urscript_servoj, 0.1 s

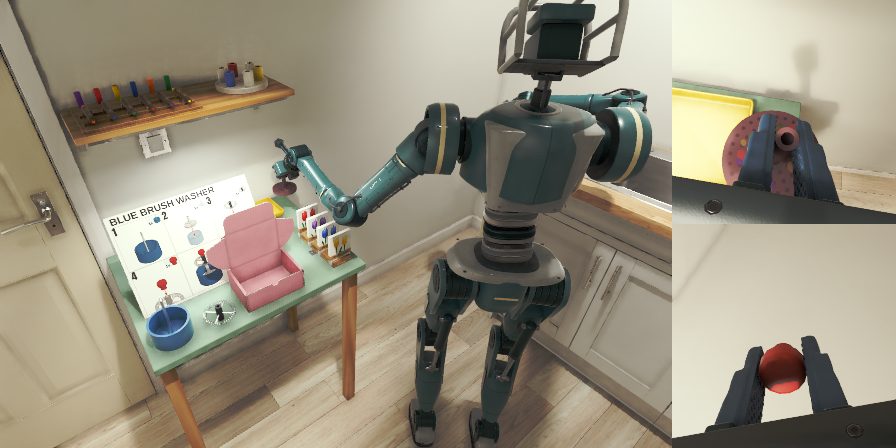R joints 91 29 -102 85 -139 48 -154, 680 -104 278, 80 13 -59, -53 63 -57, 28. L joints -5 39 42 83 -148 59 2, 385 720 146, 56 46 -69, 63 -77 0, 15. Torso joints 483. Base. Camera -957 358 900, 81 10 -58, 11 -99 -1
servoj([1.5835, 0.5080, -1.7718, 1.4782, -2.4313, 0.8447, -2.6930]) # right
rq_move(189) # right
servoj([-0.0951, 0.6893, 0.7357, 1.4542, -2.5828, 1.0296, 0.0360]) # left
rq_move(221) # left
set_torso([0.483])
set_base([0.000, 0.000, 0.0000])

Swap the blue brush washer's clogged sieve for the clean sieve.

rq_move(212) # right
servoj([-0.0860, 0.7084, 0.7776, 1.3345, -2.6268, 0.9636, 0.0619]) # left
rq_move(240) # left
set_base([0.000, 0.000, 0.0001])
